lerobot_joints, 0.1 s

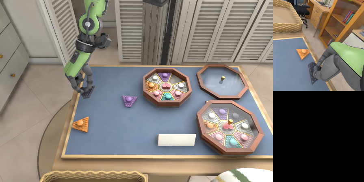R joints -44 45 38 -4 138, -58 -684 89, 19 -1 -98, -26 -96 -5, 6, tips 15 32 124, 15 63 125, 6 44 65, -10 41 57. Torso joints 937. Base. Camera 351 -965 604, -36 55 -75, 83 56 1
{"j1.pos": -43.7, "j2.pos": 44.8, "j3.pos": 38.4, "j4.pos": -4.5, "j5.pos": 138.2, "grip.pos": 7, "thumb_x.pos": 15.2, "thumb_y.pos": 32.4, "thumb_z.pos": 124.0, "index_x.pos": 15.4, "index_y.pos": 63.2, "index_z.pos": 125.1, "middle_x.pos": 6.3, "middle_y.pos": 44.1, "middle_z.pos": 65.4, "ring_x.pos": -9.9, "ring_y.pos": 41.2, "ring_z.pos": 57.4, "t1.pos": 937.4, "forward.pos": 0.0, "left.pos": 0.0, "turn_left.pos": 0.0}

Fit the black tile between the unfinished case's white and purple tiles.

{"j1.pos": -44.1, "j2.pos": 44.9, "j3.pos": 39.0, "j4.pos": -4.8, "j5.pos": 138.5, "grip.pos": 0, "thumb_x.pos": 16.2, "thumb_y.pos": 43.0, "thumb_z.pos": 121.0, "index_x.pos": 17.0, "index_y.pos": 53.6, "index_z.pos": 122.5, "middle_x.pos": 6.3, "middle_y.pos": 44.1, "middle_z.pos": 63.7, "ring_x.pos": -9.9, "ring_y.pos": 42.0, "ring_z.pos": 56.2, "t1.pos": 936.5, "forward.pos": 0.1, "left.pos": 0.0, "turn_left.pos": 0.0}
